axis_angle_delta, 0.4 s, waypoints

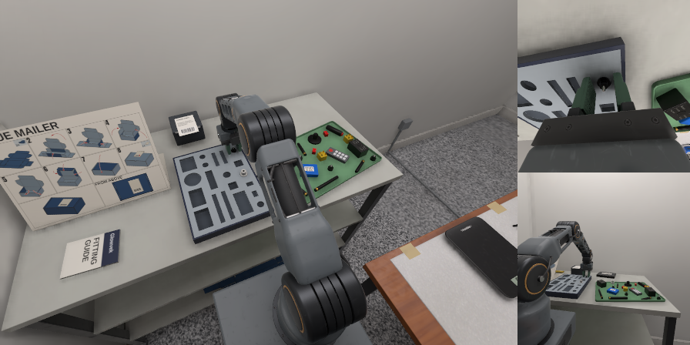R 647 -4 46, 0 0 -100, 3 -100 0, 31. Base. Head -21 50. Camera 12 139 672, 60 -23 -77, -36 -93 0

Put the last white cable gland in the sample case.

position: -0.1 -0.7 1.9; rotation: -0.36 0.09 -0.93 0.3
base: 0.0 0.0 0.0
head: 0.5 -0.2
